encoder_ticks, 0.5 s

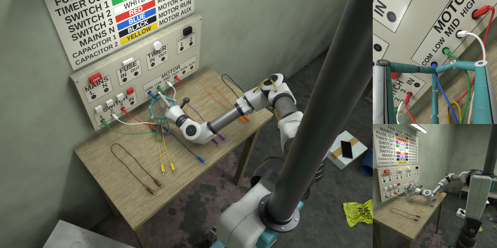R joints 75 48 -115 106 -37 -72 -65, 731 -171 105, 100 0 -4, -4 -14 -99, 4, tips 0 -7 167, 7 5 167, -8 5 167. Torso joints 286. Base. Camera -17 295 1036, 44 -41 -80, -66 -75 1
2906,2590,742,3252,1630,1234,1313,4,0,-7,167,7,5,167,-8,5,167,286,0,0,2048

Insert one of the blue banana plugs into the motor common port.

2920,2577,738,3223,1642,1252,1325,1,0,-1,164,1,0,163,-1,0,163,287,0,0,2048
